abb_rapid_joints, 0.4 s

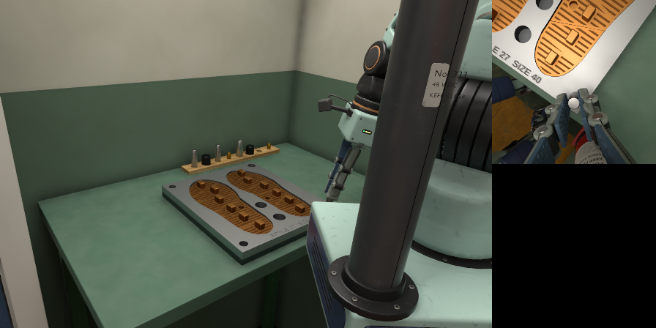R joints 42 23 46 140 -9 23 -78, 343 61 929, 2 22 -98, 100 -4 1, 15. Torso joints 398. Base. Camera -376 280 1284, 92 -3 -39, -1 -100 5
MoveAbsJ [42.4,22.7,46.3,139.8,-9.3,22.9,-77.8], vmax, fine, tool0;
g_MoveTo 15.0;
Set_torso [398.0];
Set_base [0.0,0.0,0.0];

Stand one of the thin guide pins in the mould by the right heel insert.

MoveAbsJ [41.7,23.1,45.6,139.8,-9.8,22.3,-77.4], vmax, fine, tool0;
g_MoveTo 6.6;
